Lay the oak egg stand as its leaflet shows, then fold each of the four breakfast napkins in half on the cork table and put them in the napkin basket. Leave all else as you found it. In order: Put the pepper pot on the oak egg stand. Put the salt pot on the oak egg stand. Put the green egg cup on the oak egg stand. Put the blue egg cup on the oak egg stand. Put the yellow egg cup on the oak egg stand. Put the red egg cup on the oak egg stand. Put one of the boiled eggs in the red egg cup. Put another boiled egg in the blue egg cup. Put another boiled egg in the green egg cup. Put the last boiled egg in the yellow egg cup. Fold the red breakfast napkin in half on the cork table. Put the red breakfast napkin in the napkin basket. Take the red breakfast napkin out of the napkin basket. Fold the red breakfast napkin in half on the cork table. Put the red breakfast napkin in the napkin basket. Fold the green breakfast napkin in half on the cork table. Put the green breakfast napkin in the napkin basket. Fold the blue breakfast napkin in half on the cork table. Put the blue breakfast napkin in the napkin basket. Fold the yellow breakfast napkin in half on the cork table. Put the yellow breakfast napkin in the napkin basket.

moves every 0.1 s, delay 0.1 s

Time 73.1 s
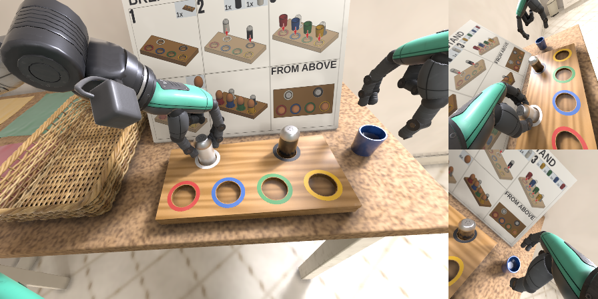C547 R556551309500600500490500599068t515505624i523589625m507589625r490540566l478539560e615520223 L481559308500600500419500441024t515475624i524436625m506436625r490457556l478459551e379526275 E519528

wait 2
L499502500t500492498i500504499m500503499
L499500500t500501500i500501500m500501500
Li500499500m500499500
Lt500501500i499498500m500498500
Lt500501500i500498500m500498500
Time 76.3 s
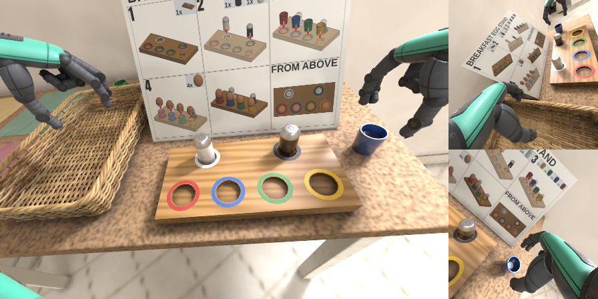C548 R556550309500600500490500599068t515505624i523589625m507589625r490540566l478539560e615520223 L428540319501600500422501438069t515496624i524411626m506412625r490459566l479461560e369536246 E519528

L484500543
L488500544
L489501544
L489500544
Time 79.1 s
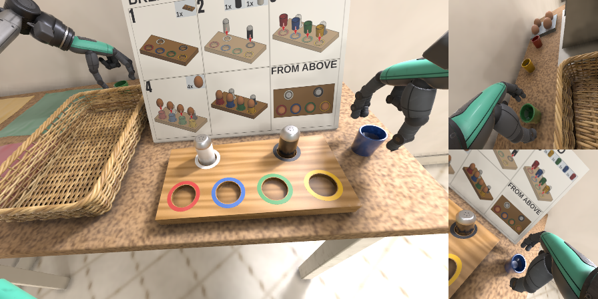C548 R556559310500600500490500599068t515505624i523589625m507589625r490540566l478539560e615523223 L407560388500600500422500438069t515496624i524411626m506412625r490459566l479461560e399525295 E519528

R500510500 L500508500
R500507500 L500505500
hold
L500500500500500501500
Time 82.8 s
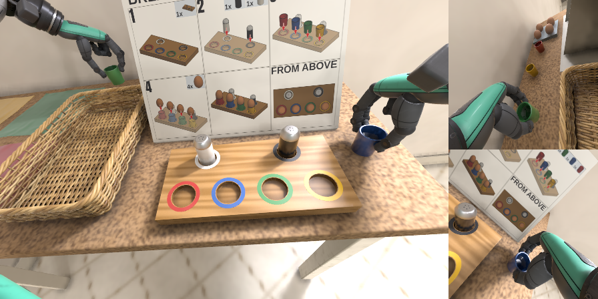C548 R556563310500600500490500599036t515519624i523570625m506571625r490541557l478541552e616525223 L407551388500600500422500438036t515480625i524429626m506429625r490459557l479459552e401520296 E519528

L507481470500501499500r500499499
L509491463
L511496457
L513499453499501499500
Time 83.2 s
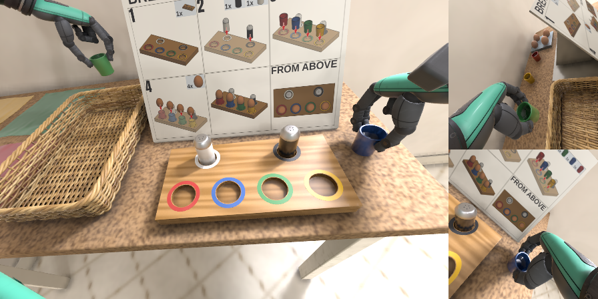C548 R556563310500600500490500599036t515519624i523570625m506571625r490542556l478542551e616525223 L410539376500600501422500438036t515480624i524429626m506429625r490457556l478458551e388519285 E519528

L513499452499502499500
L512499453
L512499453
L513500453499502500500
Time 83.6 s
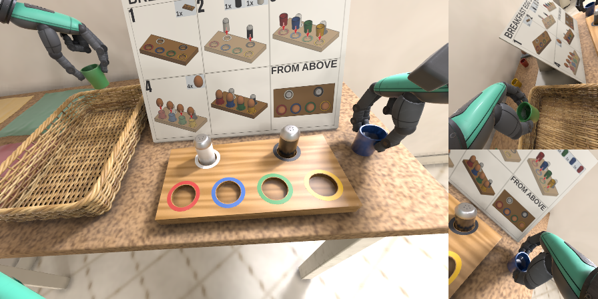C548 R556563310500600500490500599036t516519624i523570625m506571625r490542556l478542551e616525223 L415538356500600501421500439036t515480624i524429626m506429625r490457556l478458551e376526270 E519528

L513499453
Rt499509499r500501499 L515499454499502499500
L518499455e492513475
L522500457499503500500e494512480
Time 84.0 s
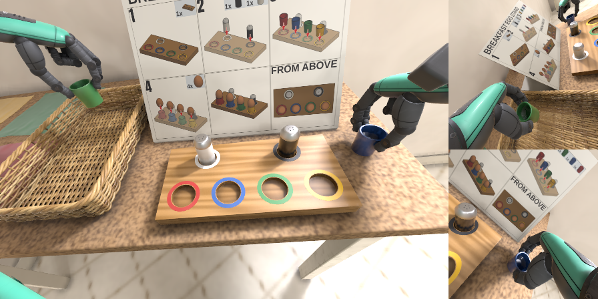C548 R556563310500600500490500599036t515519624i523570625m506571625r490542556l478542551e616525223 L421538335500600501419500441036t515480624i524429626m506429625r490457556l478458551e371531256 E519528

L527500460499506500500e496509486
L532499464499508499500e498504492
L536500467499509499500e500502498
L539500471499509500500
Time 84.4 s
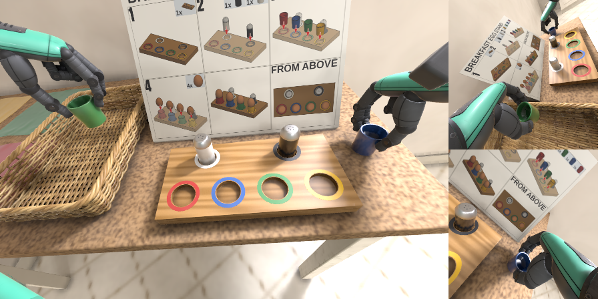C548 R556563310500600500490500599036t515519625i523570625m507571625r490543556l478542551e616525223 L432538318500600501415500447036t515480624i524429626m506429625r490457556l478458551e369535249 E519528

L542500475500509500500t502486497
L543500477500510499500
L543500477499510499500
L543500478499510500500
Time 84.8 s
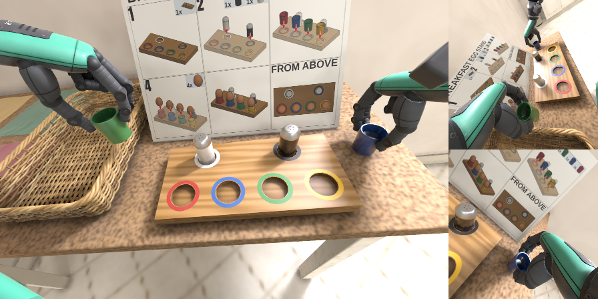C548 R556563310500600500490500599036t515519625i523570625m507571625r490543556l478542551e616525223 L449539306500600501409500459036t516480624i524429626m506429625r490457556l478458551e370532253 E519528

L544501479500510500500
Rt501509498 L545502482500510499500
L546503485500510499500
L546505487500509499500e520481534
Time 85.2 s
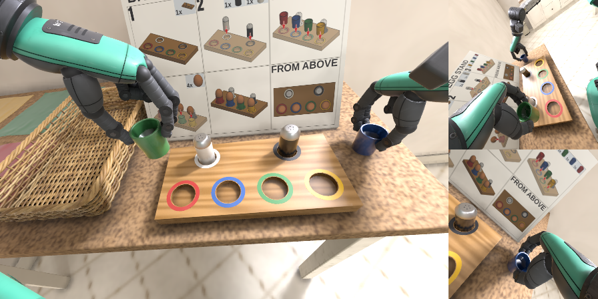C548 R556563310500600500490500599036t515519625i523570625m507571625r490543556l478542551e616525223 L468539297499600500404499473036t516480624i524429626m506429625r490457556l478458551e374527264 E519528

L547506489500509499500e524480534
L547506491500509499500e527479534
L547507492500510499500
L546506493500510499500
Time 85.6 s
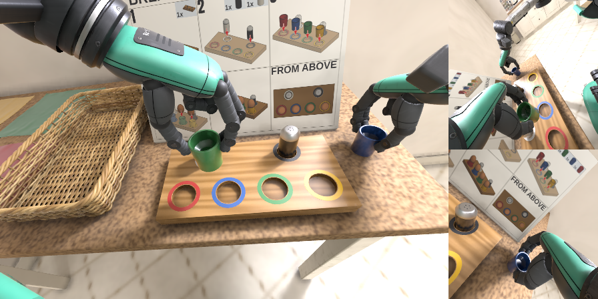C548 R556563310500600500490500599036t515519624i523570625m507571625r490543556l478542551e616525223 L488542292499600500401499487036t516480624i524429626m506429625r490457556l478458551e384518280 E519528

L544508493500511499500
L537513494501508499500
L525521497501504499500
L513523499e509502507
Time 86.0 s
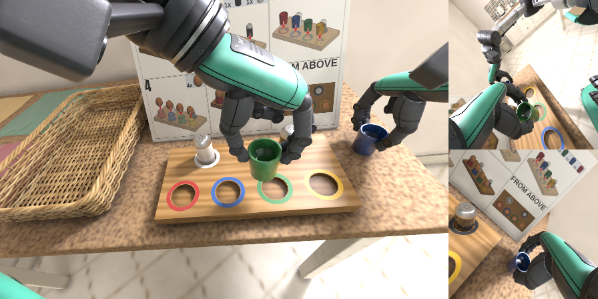C548 R556563310500600500490500599036t515519624i523570625m507571625r490543556l478542551e615525223 L506546288499600500400499501036t516480624i524429626m506429625r490457556l478458551e399513293 E519528

L504521500
L501513500
L500506500
hold
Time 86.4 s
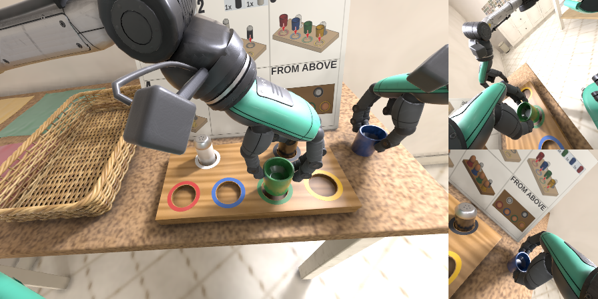C547 R556563310500600500490500599036t515519624i523570625m507571625r490543556l478542551e616525223 L510556288500600500400500503036t516480624i524429626m506429625r490457556l478458551e402515295 E519528

hold
hold
L500500500
L500502501
L499503501
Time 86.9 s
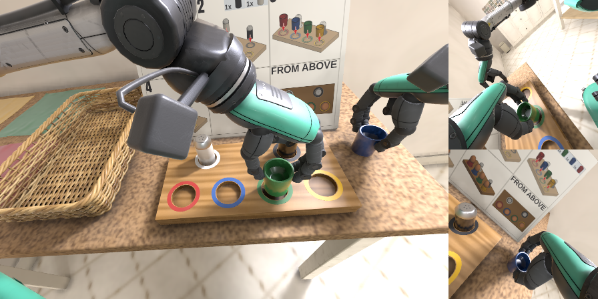C548 R556563310500600500490500599036t515519624i523570625m507571625r490543556l478542551e616525223 L510556288500600500400500502036t516480624i524429626m506429625r490457556l478458551e401515295 E519528

L499504501
L500505500
Ri500497500m499495498 L500506500
L500506500
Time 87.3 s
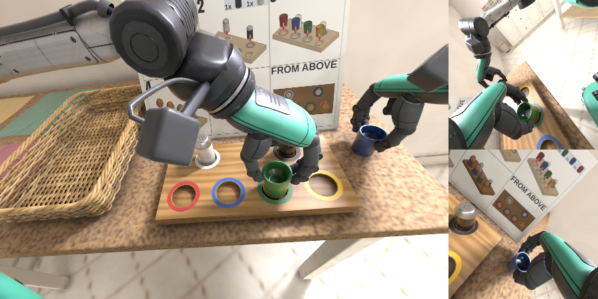C548 R556563310500600500490500599036t515519624i523570625m506571625r490543556l478542551e616525223 L510558288500600500400500502036t516480624i524429626m506429625r490457556l478458551e401516295 E519528

L500505500
L500503499
L500502500
hold
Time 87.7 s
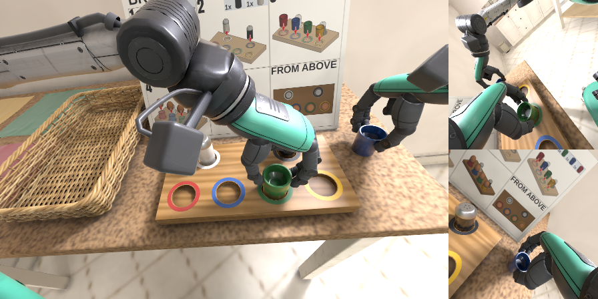C547 R556563310500600500490500599036t515520624i524570626m506571625r490543556l478542551e616525223 L510560289500600500400500503036t516480624i524429626m506429625r490457556l478458551e401517295 E519528

hold
Rt501510499i500496499 L499501500t501490499i499506499m500504499
L499500500t500497500i500502500m500501500
Rt500511498 Lt500501500i500499500m500499500
Lt500501500i500499500m500499500
Rm500494498 Lt500502500i500498500m500498500
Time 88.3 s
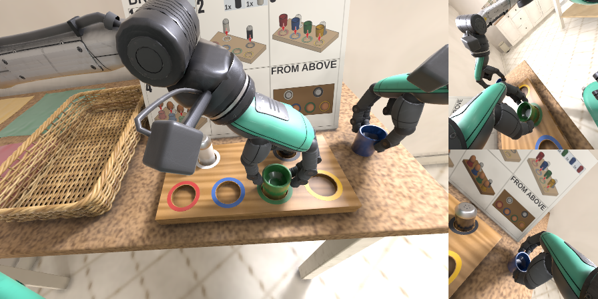C547 R556563310500600500490500599036t515520624i524570625m506571625r490543556l478542551e616525223 L510560288500600500400500503038t516481624i525427626m507428625r490457556l478458551e401517295 E519528

Lt500502500i500498500m500498500
Rt501511498i499495499 Lt500505500i500493500m500494500r500501502l500501501
Lt499510500i499489500m500489500r500503503
Rt501512498 Lt499510500i499489500m500488500r500502506l500501504
Lr500501504l501501503
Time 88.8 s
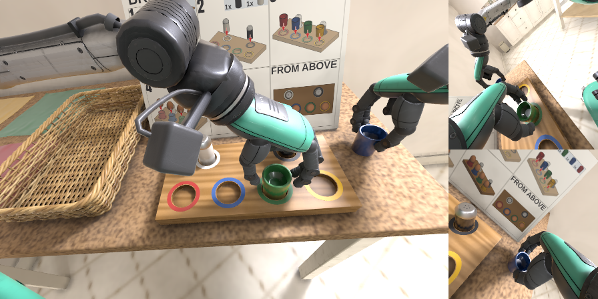C548 R556563310500600500490500599036t515520624i524570625m506572625r490543556l478542551e616525223 L510560288500600500400500503050t516486624i524420626m507421625r490459557l478459551e401517295 E519528

Lt500503500r500500503l501501506
Rt500512498 L500496500r500500502
L500489499r500500502l500501504
L500480499r500500502l500500502
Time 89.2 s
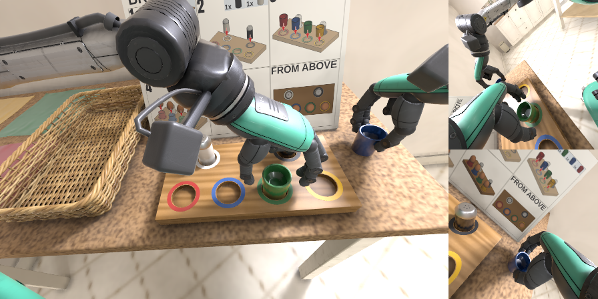C548 R556563310500600500490500599036t515520624i524570625m506572625r490543556l478542551e616525223 L510560289500600500400500502065t515493624i524414626m507413625r490460562l479460557e401517295 E519528

Re500499500 L500472500r500500502e502488498
L494468501500499500500r500500502
L484468503500498500500r500500502
L473475505499495500500
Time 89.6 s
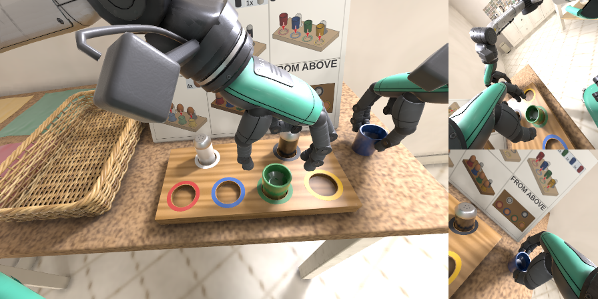C548 R556563310500600500490500599036t515520624i524570625m506572625r490543556l478542551e616525223 L509550289500600501400500502065t515493624i524413626m507413625r490460564l478461559e401513294 E519528

L464485507499491500500
L459493508500490500500
L457496508500490501500
L456497509500490501500
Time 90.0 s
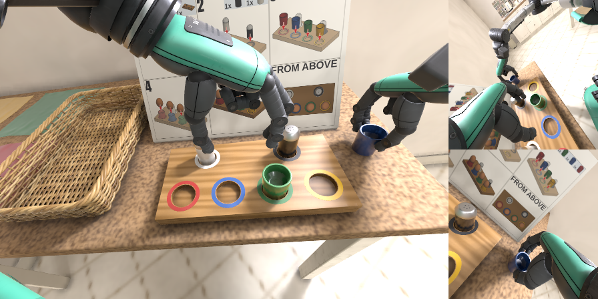C548 R556563310500600500490500599036t515520624i524570625m506572625r490543556l478542551e616525222 L494541292501600500400501491065t515493624i524413626m507413625r490460566l478461559e389516285 E519528

L455497510500490501500
L455497510500490501500
L456497512499490501500
L456498514499490501500
